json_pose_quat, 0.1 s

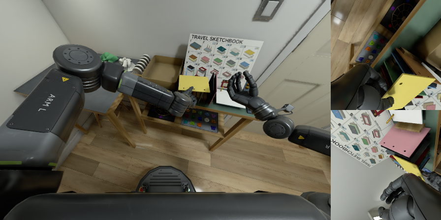R 459 -307 1075, 62 32 71, 64 32 -70, 12, tips 15 33 124, 21 60 126, 4 60 125, -12 61 122, -28 63 109. L 514 -139 935, 85 -52 0, 0 0 100, 4, tips 15 -33 125, 16 -61 126, 6 -44 74, -10 -40 66, -21 -39 60. Base. Head 0 52. Camera 94 -3 1353, 58 0 -82, 0 -100 0
{"right": {"position": [0.459, -0.307, 1.075], "rotation": [0.790, -0.324, 0.196, -0.482], "gripper": 0.012, "thumb": [0.015, 0.033, 0.124], "index": [0.021, 0.060, 0.126], "middle": [0.004, 0.060, 0.125], "ring": [-0.012, 0.061, 0.122], "little": [-0.028, 0.063, 0.109]}, "left": {"position": [0.514, -0.139, 0.935], "rotation": [0.617, 0.618, 0.346, 0.344], "gripper": 0.004, "thumb": [0.015, -0.033, 0.125], "index": [0.016, -0.061, 0.126], "middle": [0.006, -0.044, 0.074], "ring": [-0.010, -0.040, 0.066], "little": [-0.021, -0.039, 0.060]}, "base": [0.000, 0.000, 0.000], "head": [-0.002, 0.899]}

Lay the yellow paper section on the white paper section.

{"right": {"gripper": 0.013, "middle": [0.004, 0.061, 0.125]}, "left": {"position": [0.517, -0.140, 0.935], "rotation": [0.618, 0.617, 0.344, 0.346]}}
